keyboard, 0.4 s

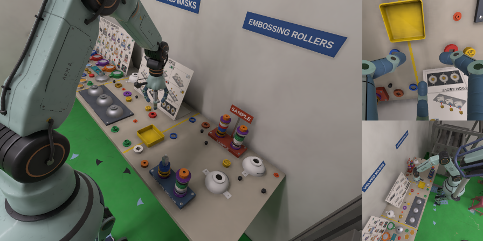R -66 504 714, 0 100 0, -9 0 100, 60, tips 0 -37 146, 33 19 146, -33 19 146. Base. Camera 678, 7 65 76, 99 -11 0

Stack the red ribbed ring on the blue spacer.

> a18 f42 w75 q3
